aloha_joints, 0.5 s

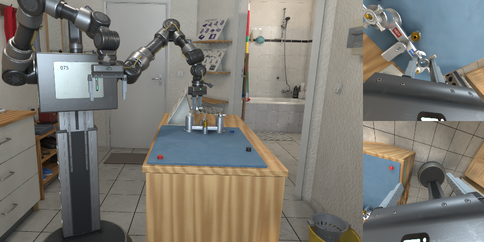R joints 141 -12 -121 91 -44 48 -161, 452 61 1144, 0 0 -100, 0 -100 0, 110. L joints 28 137 -68 125 -44 19 -68, 131 632 1024, 0 0 -100, 30 -95 0, 31. Torso joints 735. Base. Camera 1547 -173 1292, -87 44 -21, 44 90 3
[0.484, 2.394, -1.179, 2.173, -0.768, 0.329, -1.188, 0.28, 2.455, -0.202, -2.118, 1.595, -0.763, 0.844, -2.803, 1.00, 0.735, 0.000, 0.000, 0.000]

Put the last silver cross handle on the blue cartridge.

[0.576, 2.505, -1.340, 2.225, -0.750, 0.327, -1.311, 0.00, 2.455, -0.203, -2.119, 1.594, -0.763, 0.844, -2.803, 1.00, 0.735, 0.000, 0.000, -0.001]
